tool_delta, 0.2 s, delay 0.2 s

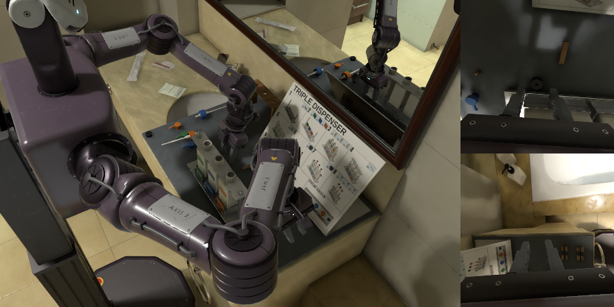R 172 852 519, 30 95 -5, -83 23 -51, 26. L 0 1009 925, -18 98 -11, 50 0 -87, 42. Base. Camera 1080, 1 73 68, 100 -1 0

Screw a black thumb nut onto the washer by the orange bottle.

R498499500 L500498500 B500500500
